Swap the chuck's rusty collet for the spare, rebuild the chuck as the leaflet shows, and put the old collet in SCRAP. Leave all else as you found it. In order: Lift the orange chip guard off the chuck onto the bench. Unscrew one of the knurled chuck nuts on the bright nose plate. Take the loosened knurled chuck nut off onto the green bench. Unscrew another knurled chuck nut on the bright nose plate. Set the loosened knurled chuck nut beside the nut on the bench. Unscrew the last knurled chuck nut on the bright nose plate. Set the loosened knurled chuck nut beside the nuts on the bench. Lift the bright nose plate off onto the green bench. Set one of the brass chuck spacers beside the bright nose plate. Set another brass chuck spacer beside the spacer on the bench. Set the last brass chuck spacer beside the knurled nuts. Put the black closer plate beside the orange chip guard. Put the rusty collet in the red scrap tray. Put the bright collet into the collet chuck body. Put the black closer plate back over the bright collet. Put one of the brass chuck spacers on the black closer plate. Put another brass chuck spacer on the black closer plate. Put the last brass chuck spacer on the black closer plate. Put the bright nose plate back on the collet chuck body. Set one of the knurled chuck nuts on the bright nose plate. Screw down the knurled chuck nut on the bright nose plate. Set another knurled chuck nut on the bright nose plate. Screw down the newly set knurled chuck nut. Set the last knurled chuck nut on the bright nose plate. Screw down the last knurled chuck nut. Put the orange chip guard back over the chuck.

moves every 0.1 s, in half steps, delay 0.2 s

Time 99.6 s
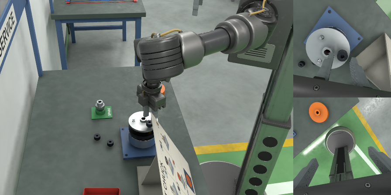C537 R557640587500600500530500595110e549568648 L507702479500600500558500419036e510604426

L500528500501518498500
L500520500500508500500
L500510500
hold
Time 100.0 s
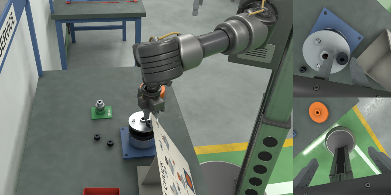C537 R557640587500600500530500595110e549568648 L507706479500600500550500413036e509607426

hold
L500498500500500500464
L500500500
L500500500
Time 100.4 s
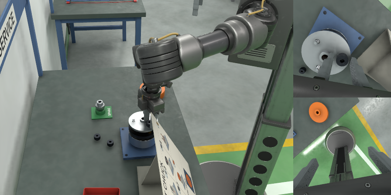C537 R557640587500600500530500595110e549568648 L507707479500600500549500413036e509607427

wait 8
L501500503
hold
hold
L501500503500482500500
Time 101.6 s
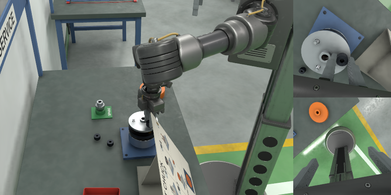C537 R557640587500600500530500595110e549568648 L507707479500600500549500413024e509607427

L501500503500460500500
L499500502500424500500
Re500500500 L499500502501396498500e500498500
L499500502500382500500
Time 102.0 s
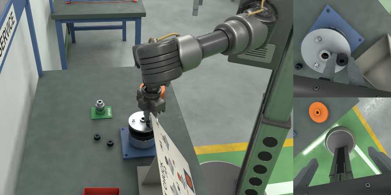C537 R557640587500600500530500595110e549568648 L507707479500600500558500419025e509608427

L499500502500380500500
L499500502500380500500
Re500500500 L499498502500380500500e501498498
L501498503500382500500
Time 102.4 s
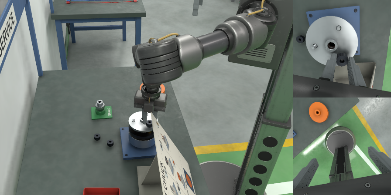C537 R557640587500600500530500595110e549568648 L507707479500600500600500491025e509608427

L501498503500382500500
Re500500500 L501500503500382500500e501500498
L501500503500380500500
L501500503500382500500
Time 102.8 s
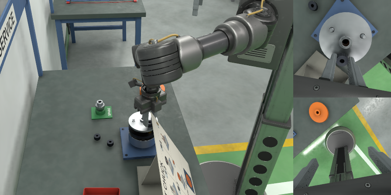C537 R557640586500600500530500595110e549568648 L507707479500600500581500559025e509608426

L501500503500382500500e503500499
L501500503500380500500
L501500503500380500500
L501500503500382500500e498500504
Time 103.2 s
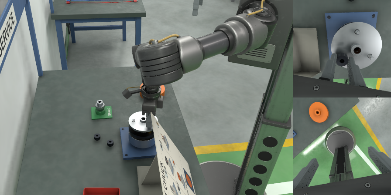C537 R557640586500600500530500595110e549568648 L507707479500600500501500600025e509608426

L501500503500388500514
L501500503500428500508
L501500503500480500500
L502498501500546500500
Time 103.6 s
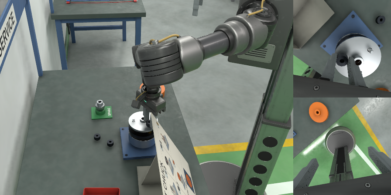C537 R557640586500600500530500595110e549568647 L507707479500600500431500572030e509608426

L500498500500594500500
L501500498500618500500e498498504
L500502500500624500500
L500500500500624500500
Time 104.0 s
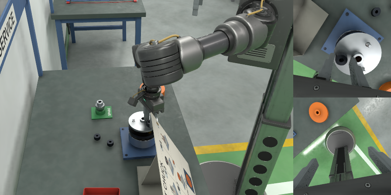C537 R557640587500600500530500595110e549568648 L507707479500600500461500592033e509609426

L500498500500624500500e498498504
L500500500500624500500
L500500500500624500500e497494501
Re496502498 L502500501500624500500
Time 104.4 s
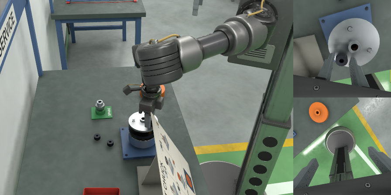C537 R557640587500600500530500595110e549568648 L507707479500600500544500590033e509608426

L500500500502624501500e499498502
L501502498500624500500
L499496502500622500500
L502500501500624500500e499500502
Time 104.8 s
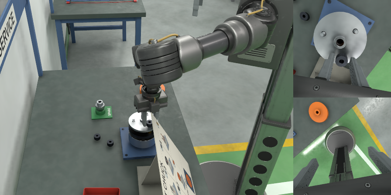C537 R557640587500600500530500595110e548569647 L507707479500600500594500535033e509608427

L500500500500624500500
L500500500500624500500e500498500
L500500500500616500484
L502500501500574500500
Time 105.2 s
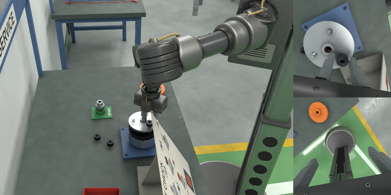C537 R557640587500600500530500595110e549568648 L507707479500600500588500452033e509608427

L500500500500522500500
L500500500500456500500e499496502
L499500502500406500500
L499500502500380500500
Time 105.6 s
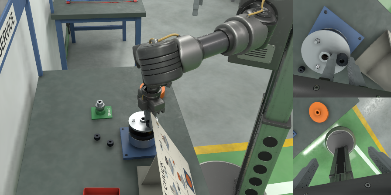C537 R557640586500600500530500595110e549568648 L507707479500600500554500416024e509608426

Re500498500 L499500502502376501500e501500498
L499500502502376501500
L499500502500376500500
Re500500500 L499500502500376500500e501502498
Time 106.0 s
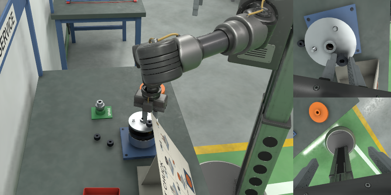C537 R557640587500600500530500595110e549568648 L507707479500600500595500470024e509608427

L501500503500374500500
L501500503500376500500
Re501500498 L502500501500376500500e501500498
L501500503500376500500
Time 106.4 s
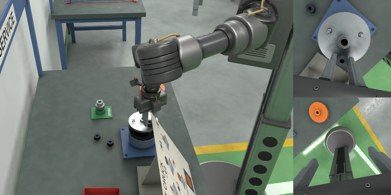C537 R557640587500600500530500595110e549568648 L507707479500600500585500553024e509608427

L501500503500374500500
Re500500500 L501500503500376500500e500500500
L501500503499376502500
L501500503499376502500
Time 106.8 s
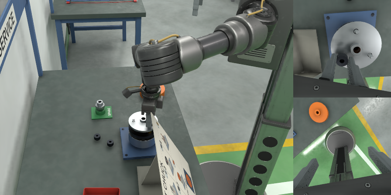C537 R557640586500600500530500595110e549568648 L507707479500600500505500600024e509608426

L501500503500382500515e499502502
L501500503500426500509
L501500503500480500500
L502500501500544500500
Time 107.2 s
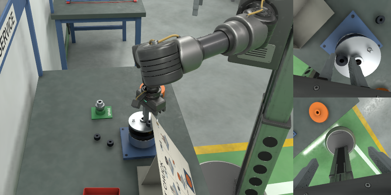C537 R557640587500600500530500595110e549568648 L507707479500600500436500577030e509609426

L500500500500592500500
L501500498500618500500e500496500
L501500498500624500500
L500500500500624500500
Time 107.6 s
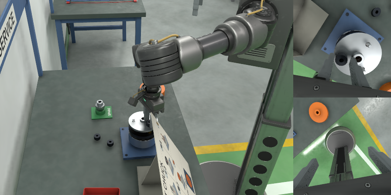C537 R557640587500600500530500595110e549568648 L507707479500600500461500592033e509609426

L500500500500626500500e500498500
L500500500500626500500
L500498500500626500500
L502500501500626500500e499500502
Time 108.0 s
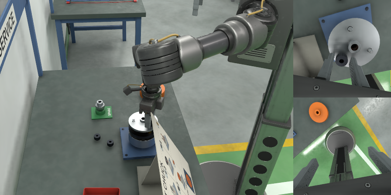C537 R557640587500600500530500595110e549568648 L507707479500600500544500590033e509608426

L502500501500624500500
L500500500500624500500
L500500500500624500500e500498500
L500500500500624500500
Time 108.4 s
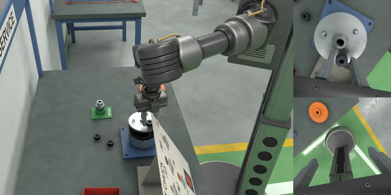C537 R557640587500600500530500595110e549568648 L507707479500600500594500535033e509608426

L500500500500624500500
L500500500500626500500e499498502
L500500500500616500500
L500500500500576500500
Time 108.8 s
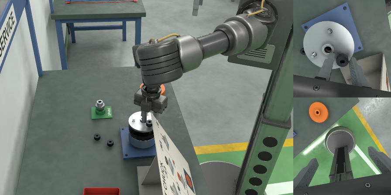C537 R557640587500600500530500595110e549568648 L507707479500600500582500443033e509608426

L502500501500532500500
hold
hold
hold
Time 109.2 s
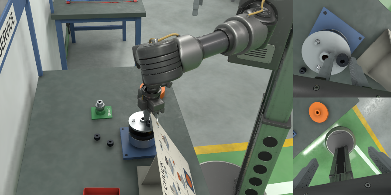C537 R557640587500600500530500595110e549568648 L507707479500600500549500413033e509608426

L500500500500496500484
L500500500500488500500
L500498500500448500500
L500498500500406500500e499496502
L499498502500382500500
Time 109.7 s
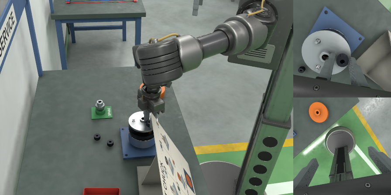C537 R557640587500600500530500595110e549568648 L507707479500600500555500416025e509608426

L499498502500378500500
Re500500500 L499498502500376500500e501500498
L499498502500376500500
L500498500500376500500
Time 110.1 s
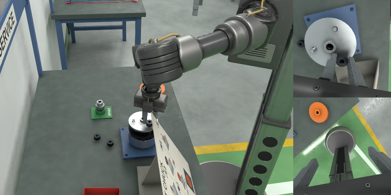C537 R557640587500600500530500595110e549568648 L507707479500600500598500481024e509608426

Re501500498 L502498501500376500500e501498498
L502498501500376500500
L502498501500376500500
L502498501500374500500e499500502
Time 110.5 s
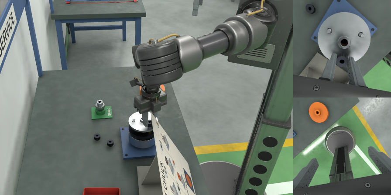C537 R557640587500600500530500595110e549568647 L507707479500600500579500561024e509608426

L501498503500376500500
L501498503500376500500
L501498503500376500500e499502502
L501498503500374500500
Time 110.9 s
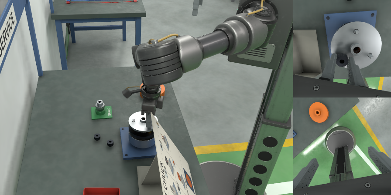C537 R557640586500600500530500595110e549568647 L507707479500600500505500600024e509608426

L503498504500384500515
L503498504500426500508
L501498503500478500500e499496502
L501500503500544500500
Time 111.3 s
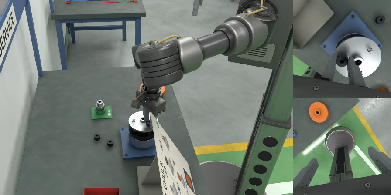C537 R557640586500600500530500595110e549568647 L507707479500600500431500573026e509609426

L502500501500594500500
L500500500500618500500e499498502
L501500498500622500500
L500500500500624500500e498496504
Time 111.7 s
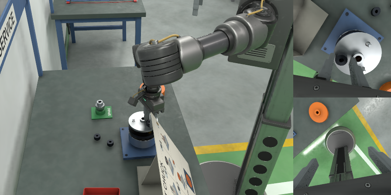C537 R557640587500600500530500595110e549568648 L507707479500600500452500588032e509609426

L500500500500626500500
L500500500500626500500
L500500500500626500500e498496499
L500500500500624500500
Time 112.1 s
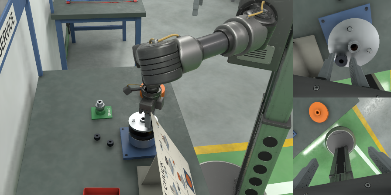C537 R557640587500600500530500595110e550568648 L507707479500600500544500590032e509608426

L500500500500624500500
L500502500500624500500
L500498500500624500500e499496502
L502500501500624500500
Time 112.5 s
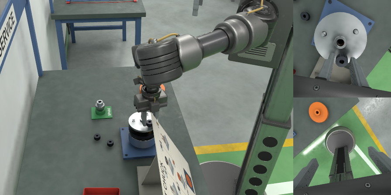C537 R557640587500600500530500595110e548568647 L507707479500600500597500525032e509608427

L502500501500624500500
L500500500500624500500e500496500
L498500499500616500485
L500498500500574500500
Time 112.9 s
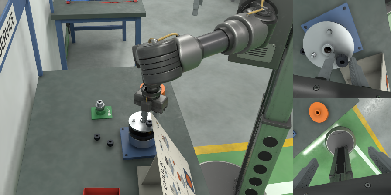C537 R557640587500600500530500595110e549568647 L507707479500600500582500443032e509608427

L502498501500520500500
L502500501500456500500
L499500502500408500500
Re500498500 L499500502500382500500e500498500
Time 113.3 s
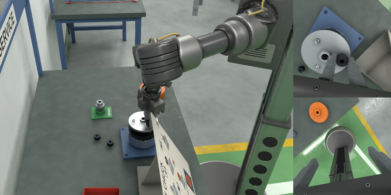C537 R557640586500600500530500595110e549568648 L507707479500600500555500416025e509608427

L499500502500376500500
L499500502500374500500
L501500503500374500500e504502497
L501500503500374500500
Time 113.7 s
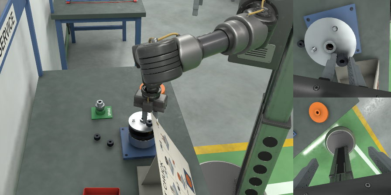C537 R557640587500600500530500595110e549568648 L507707479500600500595500469025e509608427

Re500500500 L501500503500376500500e500498500
L501500503500374500500
L501500503500376500500
Re499500502 L501500503500376500500e501500498
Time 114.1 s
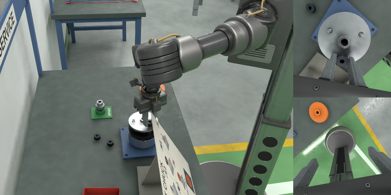C537 R557640586500600500530500595110e549568648 L507707479500600500579500562025e509608426

L501500503500376500500
L501500503500376500500
L501500503500374500500e499502502
L501500503500374500500
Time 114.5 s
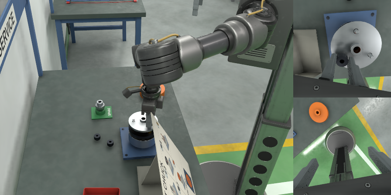C537 R557640586500600500530500595110e549568648 L507707479500600500505500600025e509608426

L501500503500382500515
L501500503500424500508
L501500503500480500500
L501500503500546500500e495496506
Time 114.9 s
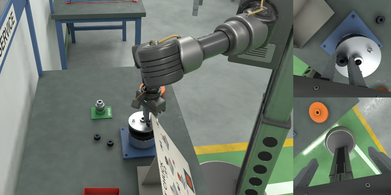C537 R557640586500600500530500595110e549568648 L507707479500600500431500572025e509609426

L501500503500594500500
L501500503500618500500
L500500500500626500500e499498502
L500500500500626500500
